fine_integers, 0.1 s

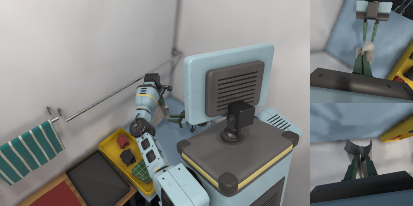R 531 -91 141, 76 53 -38, -59 81 -3, 25. L 589 -53 253, -9 -32 -94, -51 83 -23, 2. Base. Camera -122 456 1099, 60 -39 -70, -52 -85 2
53057,-9079,14065,-6296,18740,3822,2519,58892,-5305,25327,7541,-28413,4288,193,0,0,0

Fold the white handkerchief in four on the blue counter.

53886,-8509,13666,-6284,18746,3825,2519,58891,-5295,25330,7531,-28415,4292,16,5,13,3
